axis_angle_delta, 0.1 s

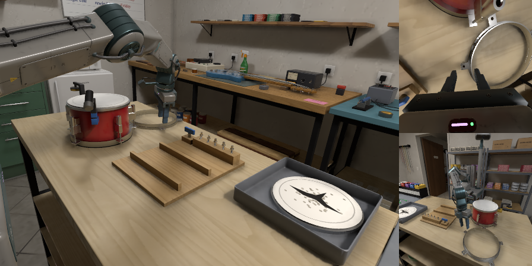R 699 326 60, 5 20 -98, 21 96 20, 42. Base. Camera 198 -491 381, 60 70 -37, 77 -63 6

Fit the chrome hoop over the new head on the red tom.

position: 0.0 0.3 -1.2; rotation: 0.08 0.76 -0.64 0.1
base: 0.0 0.0 0.0
